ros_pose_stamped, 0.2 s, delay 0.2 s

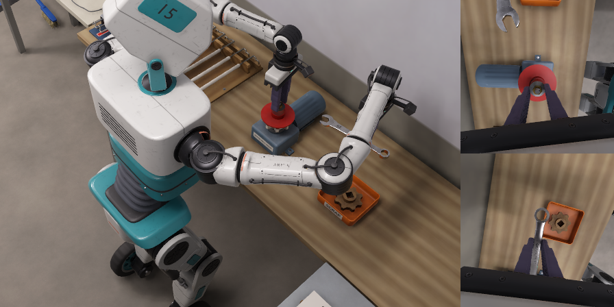R 510 -398 185, 0 0 -100, -99 -16 0, 19. L 423 -126 182, 0 0 -100, -98 -20 0, 34. Base. Camera -497 -899 1495, 41 44 -80, 75 -66 2
right_pose: {position: {x: 0.5101, y: -0.3976, z: 0.1850}, orientation: {x: -0.760, y: 0.650, z: 0.002, w: 0.001}}
right_gripper: {position: 0.0186}
left_pose: {position: {x: 0.4228, y: -0.1257, z: 0.1821}, orientation: {x: 0.775, y: -0.632, z: 0.000, w: 0.002}}
left_gripper: {position: 0.0339}
base: {forward: 0.0000, left: 0.0000, turn_left: 0.000}

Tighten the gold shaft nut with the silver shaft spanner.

right_pose: {position: {x: 0.5099, y: -0.3975, z: 0.1857}, orientation: {x: -0.760, y: 0.650, z: 0.002, w: 0.002}}
right_gripper: {position: 0.0004}
left_pose: {position: {x: 0.4228, y: -0.1221, z: 0.2039}, orientation: {x: 0.785, y: -0.619, z: -0.002, w: 0.003}}
